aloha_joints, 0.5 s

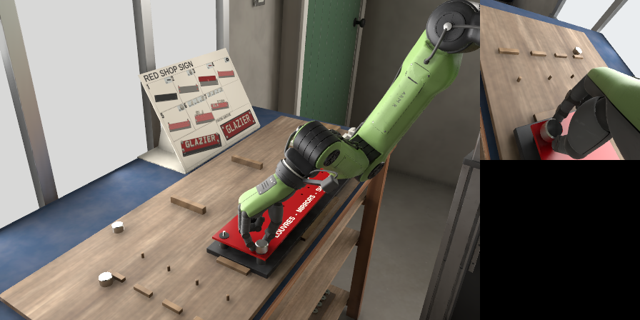R joints 8 22 117 -94 38, 488 -307 67, 0 0 -100, 82 -57 0, 4, tips 9 34 124, 20 60 125, 7 44 72, -10 42 64. Torso joints 739. Base. Camera 982 127 579, -63 -63 -45, -71 71 1
[0.137, 0.382, 2.034, -1.646, 0.661, 0.04, 0.009, 0.034, 0.124, 0.020, 0.060, 0.125, 0.007, 0.044, 0.072, -0.010, 0.042, 0.064, 0.739, 0.000, 0.000, 0.000]

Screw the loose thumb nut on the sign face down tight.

[0.139, 0.379, 2.034, -1.648, 0.659, 0.14, 0.015, 0.025, 0.125, 0.015, 0.068, 0.126, 0.007, 0.044, 0.071, -0.010, 0.042, 0.063, 0.739, 0.000, 0.000, 0.000]
